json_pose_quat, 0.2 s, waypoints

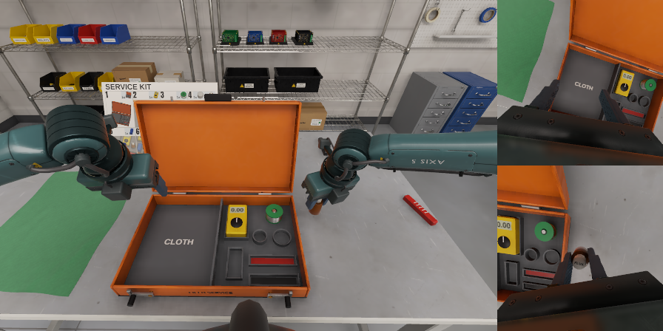R 500 -175 112, 23 7 -97, 34 -94 1, 29. L 443 224 212, 40 3 -92, 8 -100 0, 76. Base. Head 0 40. Camera 114 0 560, 77 0 -64, 0 -100 0
{"right": {"position": [0.500, -0.175, 0.112], "rotation": [0.016, -0.978, -0.170, -0.121], "gripper": 0.029}, "left": {"position": [0.443, 0.224, 0.212], "rotation": [0.007, -0.978, -0.040, -0.203], "gripper": 0.076}, "base": [0.000, 0.000, 0.000], "head": [0.002, 0.699]}

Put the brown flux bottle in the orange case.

{"right": {"position": [0.483, -0.118, 0.111], "rotation": [0.027, -0.959, -0.255, -0.120], "gripper": 0.025}, "left": {"position": [0.443, 0.224, 0.211]}, "head": [0.000, 0.699]}
